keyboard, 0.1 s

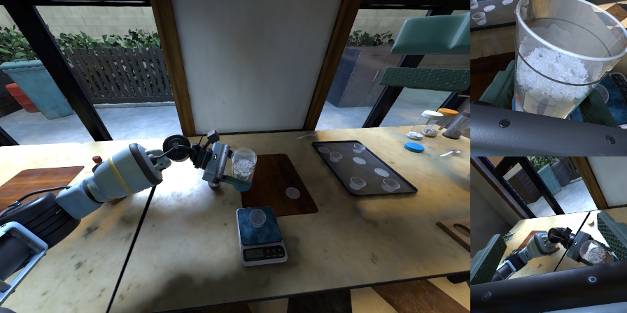R 169 26 182, -75 7 65, 63 36 69, 110. L 36 334 334, 92 38 -5, -17 28 -95, 66. Base. Head 7 39. Camera 497, 0 63 78, 100 0 0

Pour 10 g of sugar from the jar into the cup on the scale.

L> d10 f5 s5 i3 e2 x11
